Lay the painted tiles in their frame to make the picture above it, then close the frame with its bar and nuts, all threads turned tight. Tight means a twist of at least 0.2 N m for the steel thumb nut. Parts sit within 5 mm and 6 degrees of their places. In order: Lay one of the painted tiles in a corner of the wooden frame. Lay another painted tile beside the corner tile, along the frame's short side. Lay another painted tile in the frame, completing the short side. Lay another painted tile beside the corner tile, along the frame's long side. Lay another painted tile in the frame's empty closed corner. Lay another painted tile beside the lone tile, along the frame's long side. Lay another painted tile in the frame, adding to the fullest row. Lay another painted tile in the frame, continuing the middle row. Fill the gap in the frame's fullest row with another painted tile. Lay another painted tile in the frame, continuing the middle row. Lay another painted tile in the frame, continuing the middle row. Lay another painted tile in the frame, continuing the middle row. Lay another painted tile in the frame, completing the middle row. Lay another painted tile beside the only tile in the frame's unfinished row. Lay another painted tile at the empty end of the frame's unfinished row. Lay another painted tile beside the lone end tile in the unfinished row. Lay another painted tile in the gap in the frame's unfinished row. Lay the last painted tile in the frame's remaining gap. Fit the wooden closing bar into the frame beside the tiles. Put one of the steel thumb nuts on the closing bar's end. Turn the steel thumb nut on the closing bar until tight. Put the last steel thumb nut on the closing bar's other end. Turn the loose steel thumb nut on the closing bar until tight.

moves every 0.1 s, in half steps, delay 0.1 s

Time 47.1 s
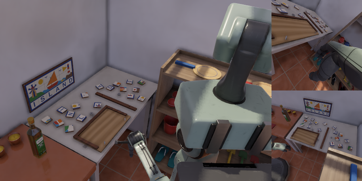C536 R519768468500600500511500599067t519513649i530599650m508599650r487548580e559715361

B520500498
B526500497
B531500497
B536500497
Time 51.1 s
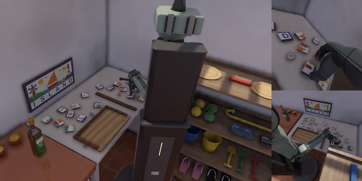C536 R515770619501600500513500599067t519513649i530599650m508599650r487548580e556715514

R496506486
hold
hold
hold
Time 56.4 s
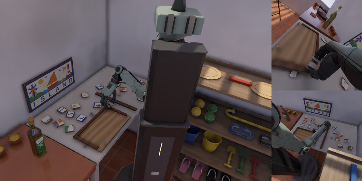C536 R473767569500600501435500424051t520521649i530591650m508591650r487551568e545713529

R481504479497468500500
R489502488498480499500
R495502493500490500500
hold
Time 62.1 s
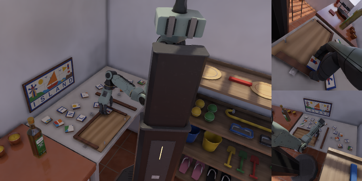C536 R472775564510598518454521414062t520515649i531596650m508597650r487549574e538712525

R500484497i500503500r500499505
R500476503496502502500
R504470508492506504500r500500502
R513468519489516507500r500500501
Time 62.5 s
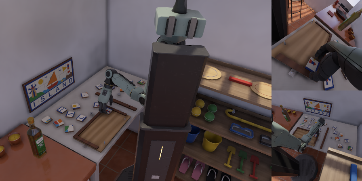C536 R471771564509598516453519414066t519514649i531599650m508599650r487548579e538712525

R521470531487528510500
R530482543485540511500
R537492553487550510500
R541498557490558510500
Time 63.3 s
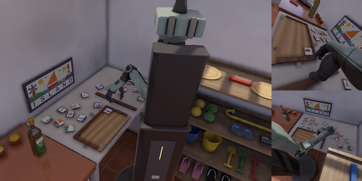C536 R485766584500600499406499465067t520513649i531599650m508599650r487548579e548714523

R541502557501560498500
R540502559504560498500
R541502557504562498500
R541500560503562500500
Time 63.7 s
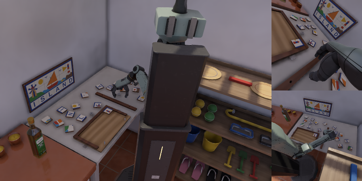C536 R494766597500600499401500511067t520513649i531599650m508599650r487548579e552714519

R541500560501560498500
R540500559501560498500
R540500559503560497500
R540500559503560497500
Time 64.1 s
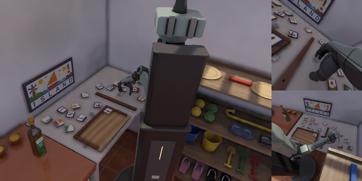C536 R504766610500600499416500554067t520513649i531599650m508599650r487548579e554715516

R540500559503562500500
R540500559503562500500
R540500561503560497500
R540504561503560497500
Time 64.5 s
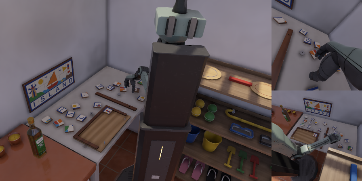C536 R513766623499600499450500587067t520513649i531599650m508599650r487548579e554715516

R539508560503560497500
R537516556503558497500
R534518554503554497500
R528520544501544498500
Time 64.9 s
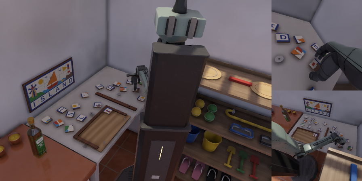C536 R522769636499600499493501600067t520513649i531599650m508599650r487548579e552714523

R520520532501534498500
R513516519503520497500
R505510509501510498500
R500506503
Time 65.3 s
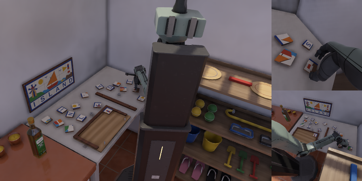C536 R526772642500600500515500599067t520513649i531599650m508599650r487548579e550713529

hold
hold
hold
hold
R501512498
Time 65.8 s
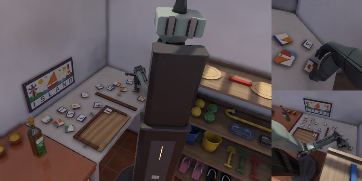C536 R526773642500600500516500599067t520513649i531599650m508599650r487548579e550713529

R500524497
R500530497500500497500
R500528500t500502500i500498500m500498500
R499524502t500505500i500495500m500495500
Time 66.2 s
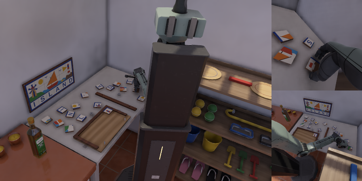C536 R526778642501600500516500599066t520513649i531599650m508599650r487548579e550713529

R500516500t500505500m500495500
R500508500t500505500i500495500m500495500
Rt500504500i500495500m500495500
Ri500495500m500495500
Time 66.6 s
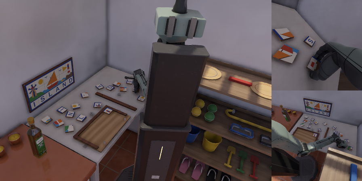C536 R526781642501600500516500599057t520518649i531594650m508593650r487548579e549712530

Rt500504500i500495500m500499500
Rt500499500i500494500
Rt500504499i500498499m500497499
Rt501510499i500496499m500495499r500501497
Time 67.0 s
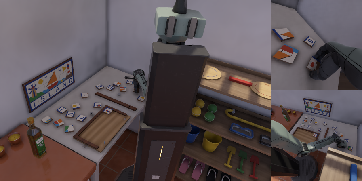C536 R526781642501600500516500599054t519518649i531590650m508591650r487548579e549712530

Rt501515498i499495499m500493498r500500496
hold
Ri499494499r500500497
R500500500r500500497
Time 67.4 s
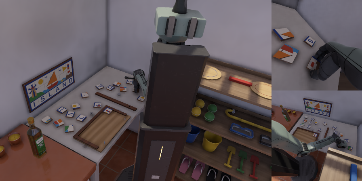C536 R526781642501600500516500599051t520519648i531590650m508590650r487548576e549712530

R501490498r500500497
R501476498m500493499r500501497
R498460496r500501497
R495448491
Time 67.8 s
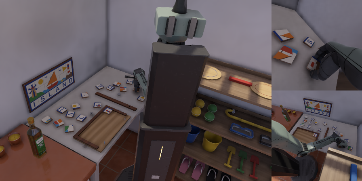C536 R526777642501600500516500599051t520519648i531590650m508590650r487549572e550713529

R486448476500502500500r500501497
R477454455500504500500
R466470431500508500500
R457486413499510502500r500502499
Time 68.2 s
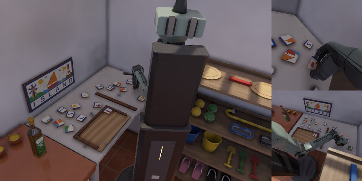C536 R522767634501600501518499598051t520519648i531590650m508590650r487550568e550713524

R452496404499510502500
R451500403500510500500
R450502400498510499500
R449502398497510500500
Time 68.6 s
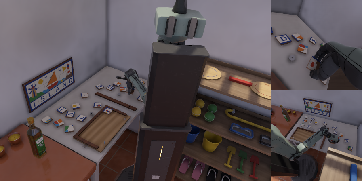C536 R512766613501600501526498597051t520519648i531590650m508590650r487552568e554715512

R449502398497510500500
R452502398497510500500
R452502398497510500500
R449502398499510502500
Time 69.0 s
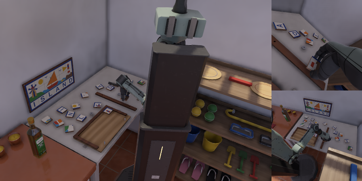C536 R501766591501600501534499594051t520519648i531590650m508590650r487552568e559715505

R449506398497510500500
R449510398497512500500
R451516403496510502500
R454520408496508502500
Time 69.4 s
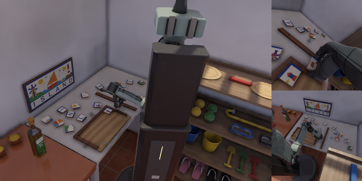C536 R490767568501600502542498591051t520519648i531590650m508590650r487552568e561715506

R461522424497508500500
R470522445497506500500
R483518468
R491512485497502500500
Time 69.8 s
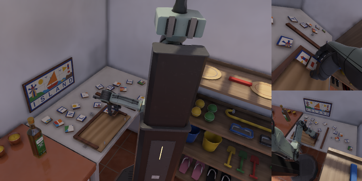C536 R483772554501600501546498589051t520519648i531590650m508590650r487552568e557715508

R498506493
R500502497497500500500
R500500500
hold
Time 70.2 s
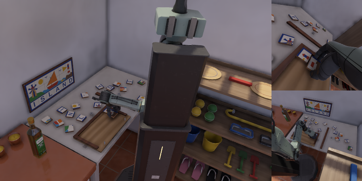C536 R482773552501600500547500589051t520519648i531590650m508590650r487552568e556715508

hold
R502510501
R502520504499498502500
R500522503
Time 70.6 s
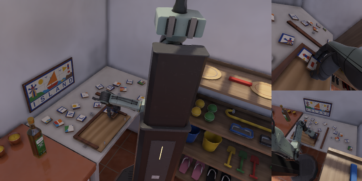C536 R482774552500600500546500589051t520519648i531590650m508590650r487552568e556715508

R499518502t500510499i500496500m500495499
R496512502t500503500i500499500m500498500
R496506502t500499500i500501500m500501500
hold
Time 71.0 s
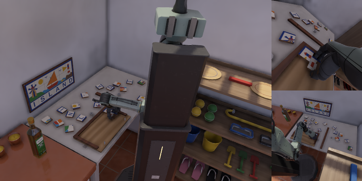C536 R482778553500600499546501589052t520518649i531590650m508590650r487552568e556715508

R497500500503500500500i500501500
R498494499512500495500t500499500i500501500m500502500
R498490496522500489500t500497500i500503500m500504500
R500488500523500488500t500496500i500504500m500504500
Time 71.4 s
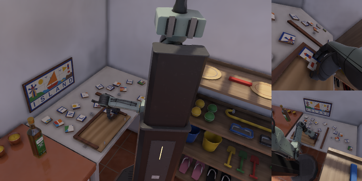C536 R482777553503600506546493589056t519517649i531592650m508592650r487552568e555715509

R502492507519500490500t500498500i500504500m500504500r500499502
R507496514511500493500m500503500r500497507
R510498519505500497500t500502500
R510500519
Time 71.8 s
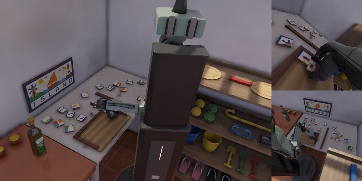C536 R483775555510598518545480587063t519514649i531596650m508597650r487550572e552715509

R509500515
R507500511
R505500507
hold
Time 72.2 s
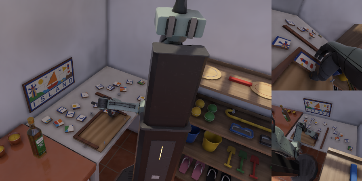C536 R484775558510598518545479587063t519515649i531596650m508597650r487549574e553715509

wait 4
R498500496
R496500492t501502500
R495494493
R497484497t500501500r500500502
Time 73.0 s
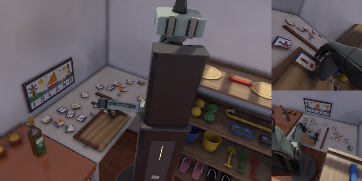C536 R484775558510598518545479587062t520515649i531596650m508597650r487549574e553715509

R499474504496500502500t499500500r500499504
R500470513493500505500
R497470532489500507500i500501500r500500503
R494472552485502509500
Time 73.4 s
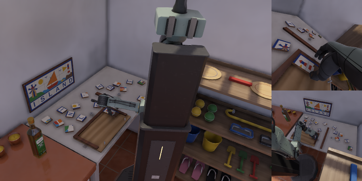C536 R483770559508598516545482587061t519516649i531596650m508597650r487548578e554715509

R488480578485502509500r500500501
R485490597485502509500
R483496605489504507500
R482498610493504505500
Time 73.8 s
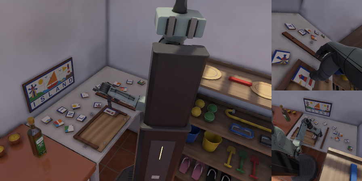C536 R481766574502600503547496588062t519516649i531597650m508597650r487548579e549715511

R482500610499504502500
R480500610
R480500610503504500500
R481500608
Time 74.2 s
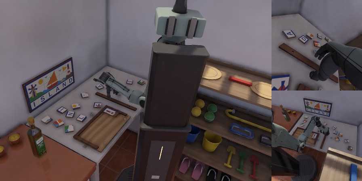C536 R477766598500600499549501587062t519516649i531597650m508597650r487548579e536712522

R480504610502504501500
R481508608502504501500
R482512601503504500500
R484516593
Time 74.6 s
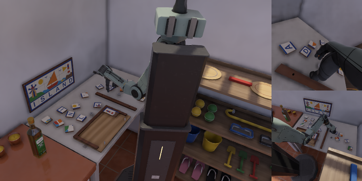C536 R472767622499600499552501585062t519516649i531597650m508597650r487548579e524706537

R485520578503502500500
R486520561
R492518538502502501500
R496512517
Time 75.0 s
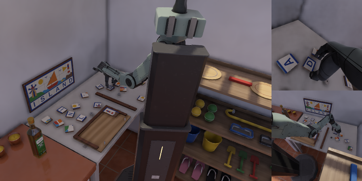C536 R469771640500600499554500584062t519516649i531597650m508597650r487548579e515696551

R499506504
hold
hold
R498502499
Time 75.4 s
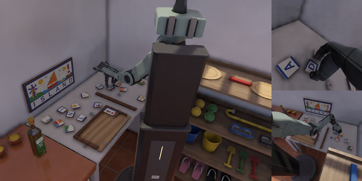C536 R469773643499600500554500584062t519516649i531597650m508597650r487548579e513694554

hold
R500500500
hold
hold
R500512500
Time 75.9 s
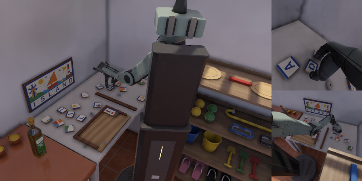C536 R469773643499600500554500584062t519516649i531597650m508597650r487548579e513694554

R501524498500500497500
R500528500
R498528499t500502500i500498500m500498500
R500522500t500505500i500495500m500495500
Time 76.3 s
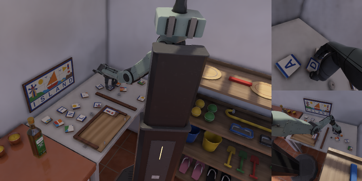C536 R469778643501600500554500584062t519516649i531597650m508597650r487548579e511692555

R500514500m500495500
R500506500t500504500i500495500m500495500
Rt500499500i500495500m500495500
Rt500502500i500499500m500499499
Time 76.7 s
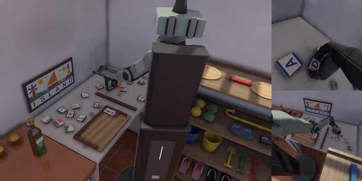C536 R469781642501600500554500584054t519519649i531592650m508592650r487548579e510690557

Rt501508499i500498500m500497499r500500498
Rt501514498i499497499m500496498r500500496
Rt501514498i499496499m500495499
Rt501514498i499494499m500493499r500500496
